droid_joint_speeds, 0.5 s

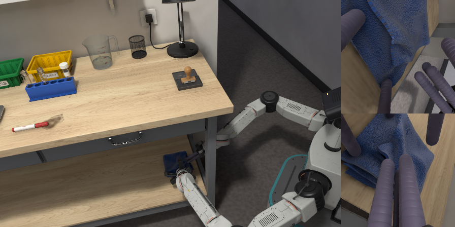R joints 92 15 78 89 32 41 -52, 732 188 310, 63 56 -53, 24 52 82, 10. L joints 70 64 104 94 -61 -37 -116, 751 248 287, 59 -62 -52, 35 -39 85, 107. Torso joints 53. Camera 97 1112 1605, 48 -61 -64, -83 -56 -9

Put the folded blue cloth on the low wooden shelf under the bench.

[-0.01, -0.20, -0.09, -0.29, 0.02, -0.10, -0.14, 1.00, 0.02, 0.00, -0.03, 0.03, -0.07, 0.03, 0.08, 0.05, 0.000]
